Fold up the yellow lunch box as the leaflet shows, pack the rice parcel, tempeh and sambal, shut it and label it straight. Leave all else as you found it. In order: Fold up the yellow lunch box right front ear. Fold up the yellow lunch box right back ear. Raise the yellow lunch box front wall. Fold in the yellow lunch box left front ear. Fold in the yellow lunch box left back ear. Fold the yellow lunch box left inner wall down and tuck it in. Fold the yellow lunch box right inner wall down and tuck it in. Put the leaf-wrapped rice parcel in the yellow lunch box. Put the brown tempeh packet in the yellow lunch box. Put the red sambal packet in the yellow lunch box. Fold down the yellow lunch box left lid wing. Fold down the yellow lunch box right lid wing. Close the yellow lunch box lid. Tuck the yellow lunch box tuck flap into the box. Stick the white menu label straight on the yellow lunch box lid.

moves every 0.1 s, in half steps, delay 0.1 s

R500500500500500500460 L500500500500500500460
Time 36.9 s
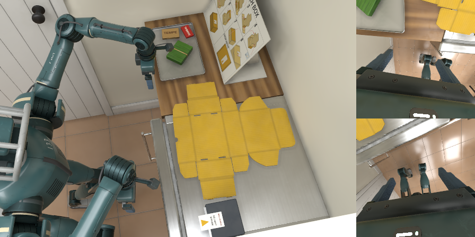C564 R454768312500600499505499400110e419727247 L463785431500600499503499400110e393744455

R503506492501500498460 L502500484498500499460
R509518479501502496460 L508500458494500498460
R515532458501504496460 L513500426488500496460
R523544442501506493460 L519498400485500493460e525484479
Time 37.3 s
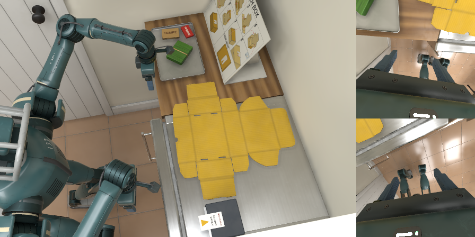C564 R456772307502600500503500400079e418729242 L464785422502600495503495400081e395743454

R527552434502506491460 L521498387482500493460e530480472
R525552433503506490460 L522498379482502493460e535484469
R522544443502504491460 L521498381482502493460e538488469
R515532458501504493460 L522498382482500493460e537488466
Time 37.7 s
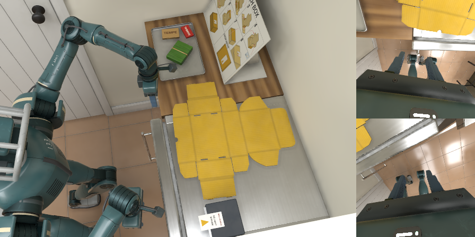C564 R461781295508600501499502400048e416735233 L468785400506599484502484401050e400740449

R510520475501502496460 L522498382481500492460e537488463
R504508488501500498465 L521498381481500492464e540490460
L521498381481500492500e539492457
L522498382481500492500e540492453
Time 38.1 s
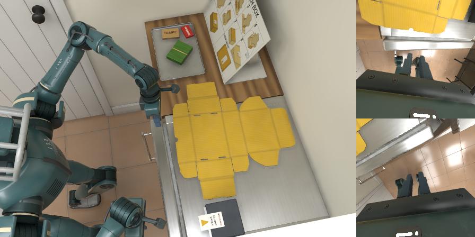C564 R463785290511599502498502400012e414739228 L472784375510595471501471404014e408737441

L524496383482502493500e540494450
L522496382482502493500e541496446
L520496398485500493500
L514498424487500494500
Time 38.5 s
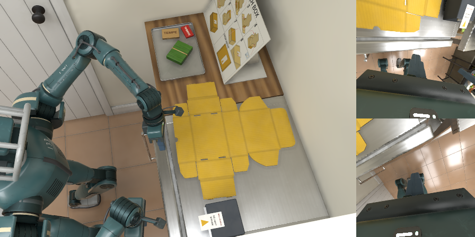C564 R463785291511599502498502400000e414738228 L477784347515590459499458409000e419736427

L508498455491500495500
L504500483
hold
hold
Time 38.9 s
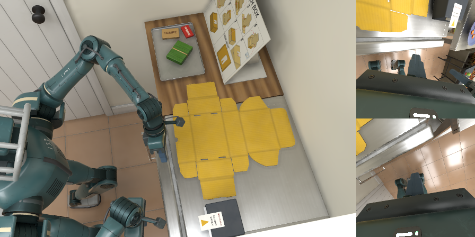C564 R463785291511599502498502400000e414738228 L478784341516588455498455411000e421736424

hold
L500500500
B501501501
B506505504
B514512509
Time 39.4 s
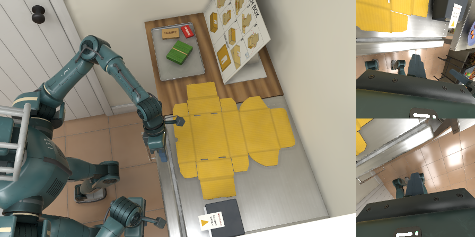C564 R463785292511599502499502400000e415738229 L478783343517588455498455411000e421736425

B523520515
B531526520
B537531524
B539533526
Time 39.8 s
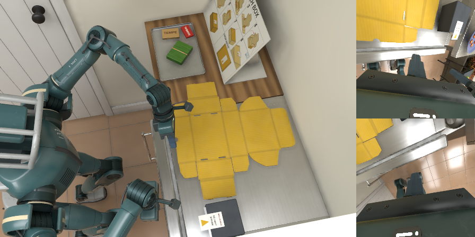C564 R477785309511599503504502400000e433738243 L490784361519588456504455411000e428736440

B537533525
B535531523
B529526519
R500500500 B522518515
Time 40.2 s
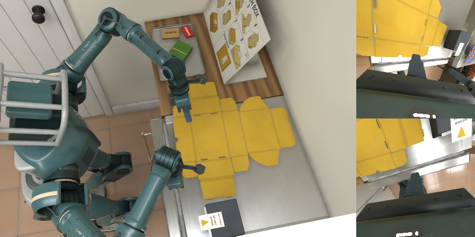C564 R493785332510599503511502401000e453738263 L502784385522588457510454412000e435736459

B512510509
hold
hold
hold
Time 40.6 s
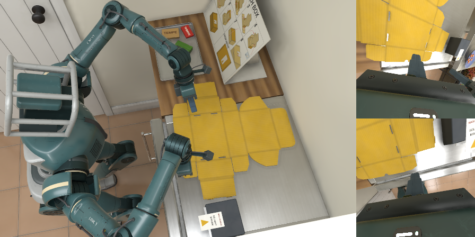C564 R496785337510599503513502401000e457738267 L504784389523588458511455412000e436736463

hold
hold
hold
R508522493 L516512492
R517548488 L535526485
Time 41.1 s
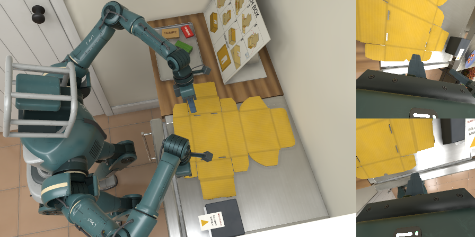C564 R496785337510599504513502401000e457739267 L504784389523588458511455412000e437737462

R524576483500502500500 L557544476
R524586483 L568554472
R517586488e511528493 L565562473
R509580492 L554568477
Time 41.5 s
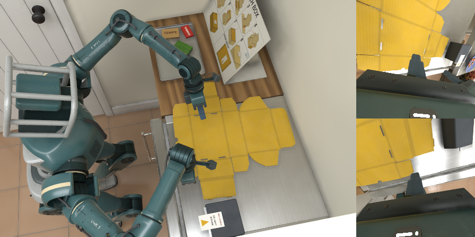C564 R501801333510599503512502401000e460746265 L517793384522588458511455412000e447745453

R502566497 L534570486e527534476
R500554500 L516568492e517528488
R500530500 L507558498e510524497
L501546498500502500500e507520501
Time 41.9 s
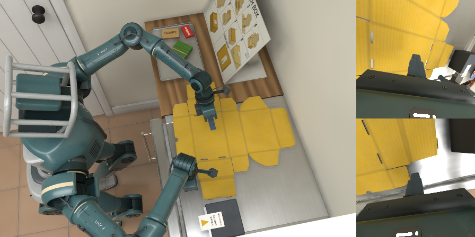C564 R502815333510599503512502401000e462750264 L523808381522588458511454412000e451752450

L500524500
L499508502
L499502502
hold
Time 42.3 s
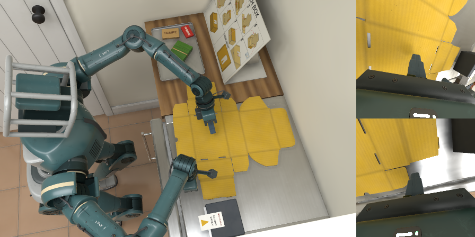C564 R502815333510599504512502401000e462750264 L523813381522588457510455412000e452753450

R499502502 L500502500
R501512506497500500500 L500514500
R502524507 L500530500
R502526507 L500538500
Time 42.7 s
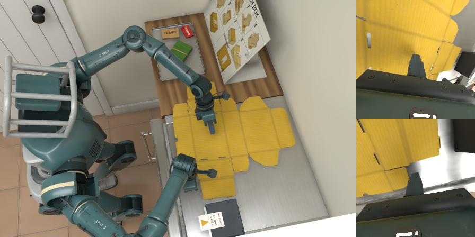C564 R502817334510599502512501401000e463750266 L523816381522588458511455412000e452755450

R500520503 L500536500501500498500
R499516502 L500532500
R500516500 L500540500
L498540499500500503500
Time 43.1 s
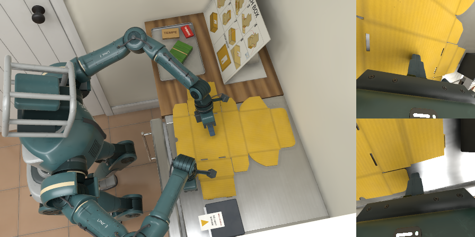C564 R502820334511599502512501401000e464751266 L523819381524587457510454412000e453756450

L498542499
hold
hold
R502512507
R502510514
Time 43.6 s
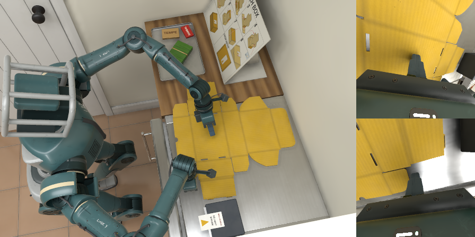C564 R502820334511599502512501401000e464752266 L523819381524586456510453412000e453757451

R500510523
R500508526
R501504521
R502498517
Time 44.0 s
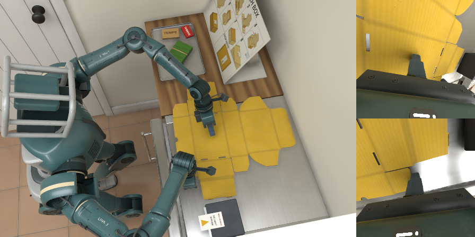C564 R501820336511599500512499401000e465751269 L523819381524587456510453412000e453757451

R501480518509500502500
R503460522516500502500
R503450538526498503500 L498542496
R502452555530498504500e494494495
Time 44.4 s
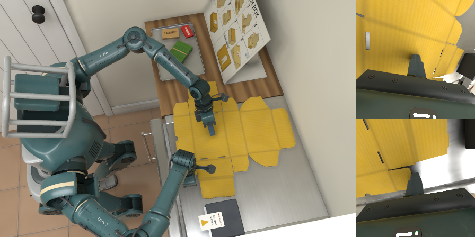C564 R501816338510599504511503401000e464750268 L523819381524587457510453412000e453757451

R500466574527500504500e504492514
R497488587522500502500e519496533
R498520580507500501500e530496552
R497528564496500499500
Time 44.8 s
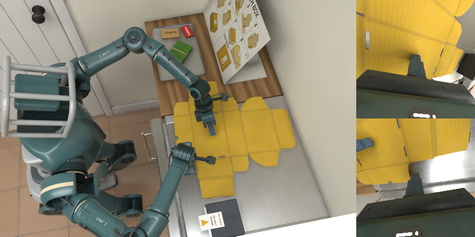C564 R499808354508597522512521403000e467748273 L523819381524587456510453412000e452757451

R497540546490500500500
R498544532490500500500
R501542518493502499500
R503536512
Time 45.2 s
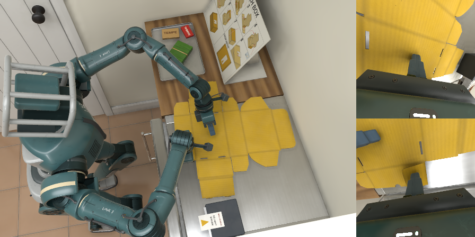C564 R498815362508598516512515402000e471748282 L523819381524587456510453412000e453757451

R503524505
R504512501
R505498497499498502500
R502480491497498500500
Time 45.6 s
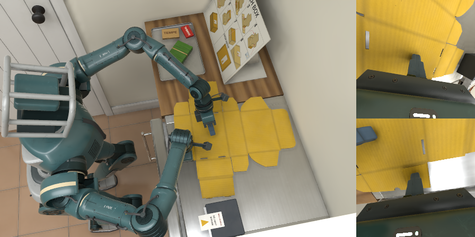C564 R498818363509599515512514402000e473749284 L523819381525587457510453412000e453757451

R484464482494500498500
R462464474490500497500e477464484
R445478469488500496500e475464483
R439496464488500496500e478474483
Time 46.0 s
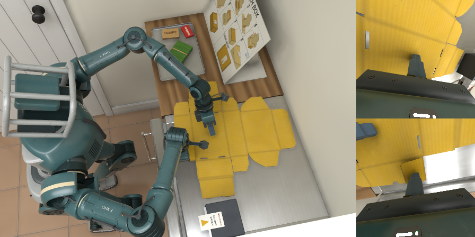C564 R492812359511599509512508401000e468743281 L523819381525587457510453412000e453757451

R456512462488500496500e484484482
R479518465491500498500
R495514478494500501500
hold
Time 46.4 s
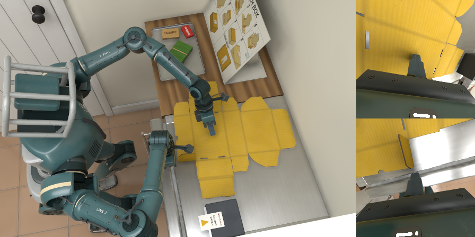C564 R483813352514599502512500401000e466741278 L523819381524587457510453412000e453757451

hold
hold
hold
R504504501
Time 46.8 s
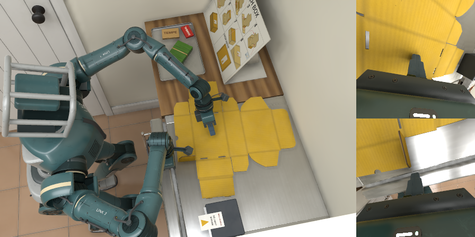C564 R483813351514599501512499401000e466741278 L523819381524587457510453412000e453757451

R507506501
hold
R506504499
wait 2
R518504507502504501500
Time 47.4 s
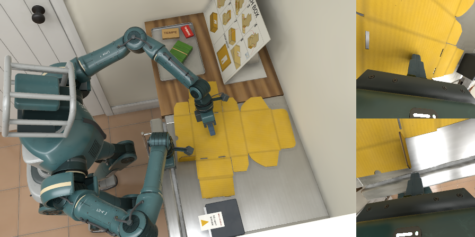C564 R484814351514599501512499401000e466741278 L523819381524587457510453412000e453757451

R531502512502506501500
R536488513502504501500
R534472509500502500500
R542464505
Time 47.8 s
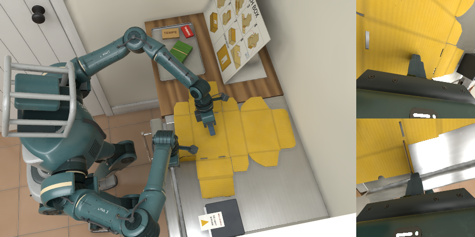C564 R488812353513599501510500400000e467741280 L524819381525587457510453412000e453757451

R550468504
R556478504
R559486506
R560496505e508500519
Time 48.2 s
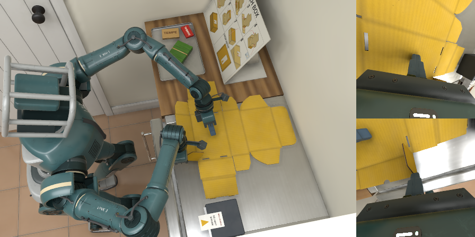C564 R497804354513599501509500400000e468741282 L524819381525586457510453412000e453757451

R560502505
R549488503
R542472495500500497500
R558476469504500483500
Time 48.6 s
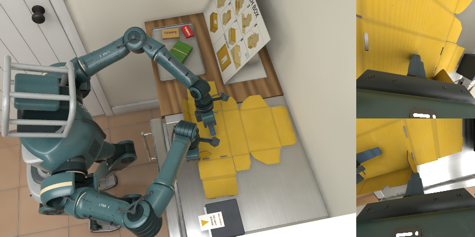C564 R507800355513599501509500400000e469740286 L524819381525586456510453412000e453757451

R579498443505502468500
R592516433505502465500
R593526441504500470500e491520463
R588536460502500481500
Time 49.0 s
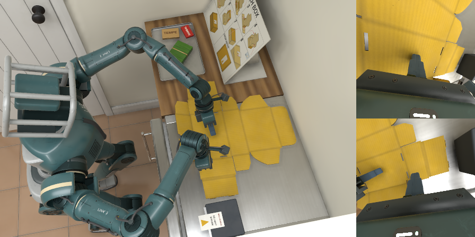C564 R523800344534594504509502400000e466744276 L524819381525586456510453412000e453757451

R582544474500500490500
R578550485
R574550490
R565546493
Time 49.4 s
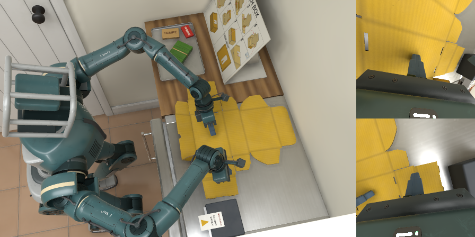C564 R540809339540591505509502400000e471751279 L524819381525586456510453412000e453757451

R549536493
R528520497
hold
hold
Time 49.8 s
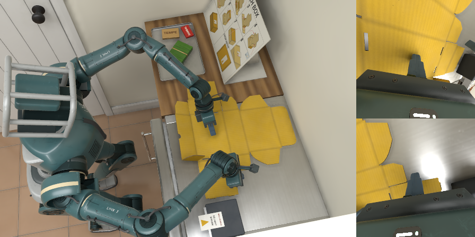C564 R548814338540591505509502400000e473754282 L524819381525586456510453412000e453757451

hold
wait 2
R509516507500498500500
R513526516500496500500
R515534520500494500500
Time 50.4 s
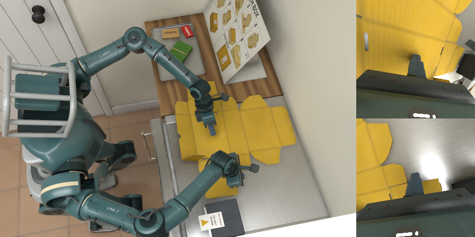C564 R549816339540591506510502401000e474755283 L524819381525586456510453412000e453757451

R515530520502494501500
R508522525
R503512531500498500500
R502510527
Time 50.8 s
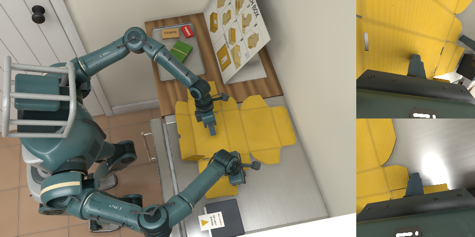C564 R550819342540591507513502401000e476757286 L524819381525586457510453412000e453757451

R502504520
R502486517509498502500
R501466524516498502500
R497452539523498503500e494484495
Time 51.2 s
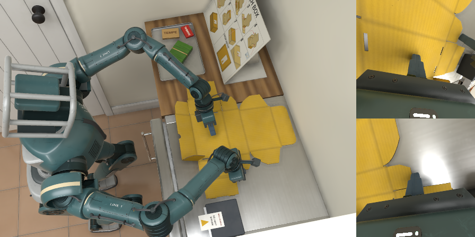C564 R551817345540591508513503401000e476756287 L524819381525587457510453412000e453757451

R494452556529498505500
R490466577527498504500
R489492588520498503500
R495514577506500502500
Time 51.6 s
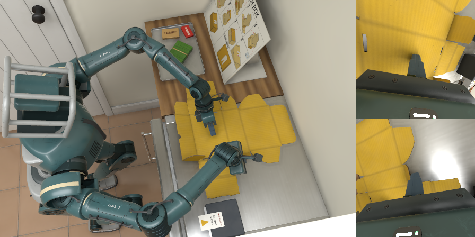C564 R549808357538589524513520403000e476755290 L524819381525586457510453412000e452757451

R496528563494500501500
R495540547490500500500
R498546532491500498500
R501544518493500499500
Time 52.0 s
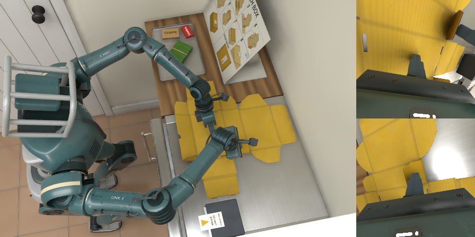C564 R547813369538590521513517402000e479757300 L524819381525586456510453412000e453757451

R501536511
R502524507497500500500
R503516502
R502500497
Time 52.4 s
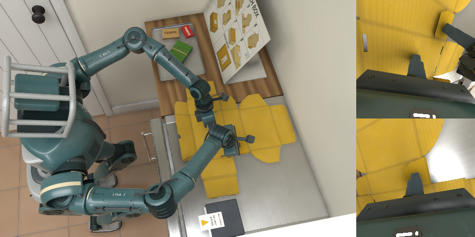C564 R547817370539590518513514402000e479757302 L524819381525586457510453412000e453757451

R504478488498498503500
R510450472493500499500
R511434457487500500500
R511440457483500502500
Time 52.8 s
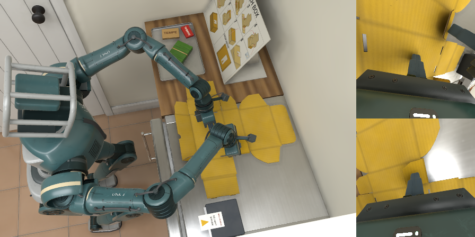C564 R548810366539591514513510401000e478753301 L524819381525586456510453412000e453757451

R511454463483500505500
R509476479489500504500
R506494492
hold
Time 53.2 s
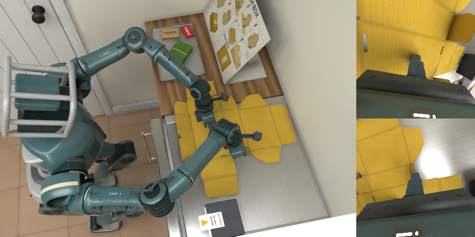C564 R549801360537593506514501401000e477750302 L524819381525586456510453412000e453757451

hold
hold
hold
R504506501499500502528
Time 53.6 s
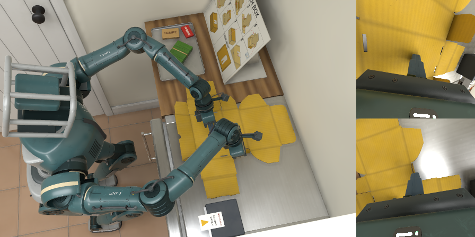C564 R549801360537593506514501401000e477750302 L524819381525586456510453412000e453757451

R510506503498500503500 L496546499503500505500
R515508504498498506500 L497550500503498505500
R516510505498498509500 L500554503503496505500e509512489
R518510507498500509500 L502558504503496505500
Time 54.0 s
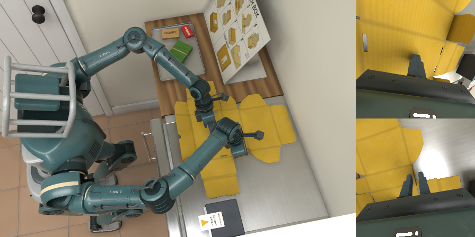C564 R550802361534594505514500401025e478752306 L524819381526586456511453413000e452756451

R519510508498500509500 L502560504
R519512508498498509500 L502560504506498505500
R521512506498498509500 L502560504506498505500
R519514508498498509500
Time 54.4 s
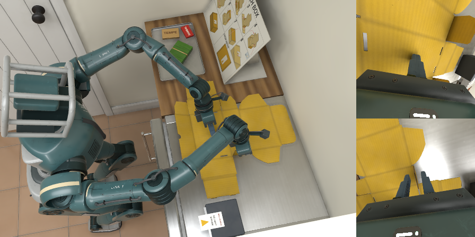C564 R553802362529595504515500401028e479754312 L524819381526586456512452413000e452756451

R516528505
R512544502
R511556499
R513558500
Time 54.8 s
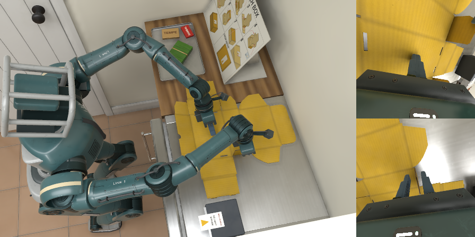C564 R555808363526596504516500401028e480760317 L524819381526586456512452413000e452756451

R513556500
R512546502
R509528502
R506514502
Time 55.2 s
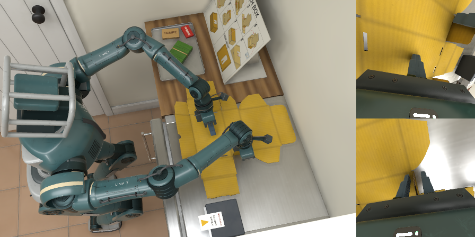C564 R556817363526596504516500401028e481764318 L524819381526586456513452413000e452756451

hold
hold
R506506499
hold
R506508499499500502496
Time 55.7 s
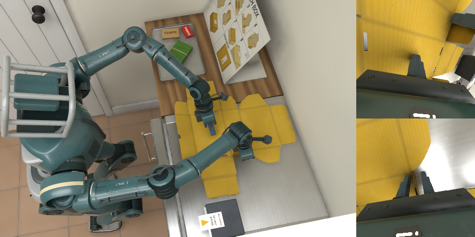C564 R556818363526596504516500401028e481764318 L524819381526586456513452413000e452756451

hold
R506508502500500503496
hold
R506506502500500500496
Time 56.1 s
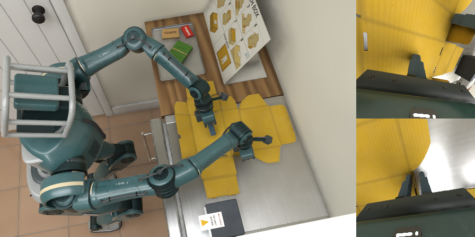C564 R556818363525597504516500401020e481765319 L524819381526586456513452413000e452756451

hold
R506506499499500502496
hold
R504508501502500501497
